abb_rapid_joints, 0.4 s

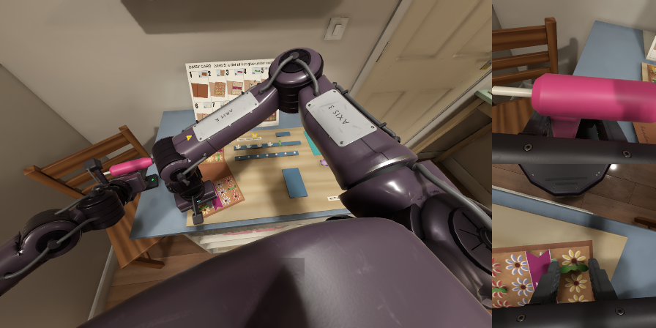R joints 97 6 -110 104 -69 2 4, 366 33 44, 0 0 -100, -5 100 0, 35. L joints 38 70 -61 130 -16 -56 93, 528 207 136, 84 -3 -55, -4 -100 0, 47. Torso joints 699. Base. Head -23 55. Camera 122 -26 599, 53 -22 -82, -38 -92 0
T_ROB_R: MoveAbsJ [97.1,5.7,-110.5,103.8,-69.1,1.9,4.2], vmax, fine, tool0;
T_ROB_R: g_MoveTo 35.4;
T_ROB_L: MoveAbsJ [38.0,70.5,-60.8,130.3,-16.4,-56.2,93.1], vmax, fine, tool0;
T_ROB_L: g_MoveTo 47.3;
Set_torso [699.3];
Set_base [0.0,0.0,0.0];
Set_head [-22.6,55.0];

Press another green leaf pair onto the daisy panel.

T_ROB_R: MoveAbsJ [95.8,5.4,-111.7,102.8,-68.1,0.8,3.0], vmax, fine, tool0;
T_ROB_R: g_MoveTo 31.5;
T_ROB_L: MoveAbsJ [38.0,70.5,-60.7,130.4,-16.4,-56.2,93.2], vmax, fine, tool0;
T_ROB_L: g_MoveTo 46.3;
Set_base [-0.1,-0.2,0.0];
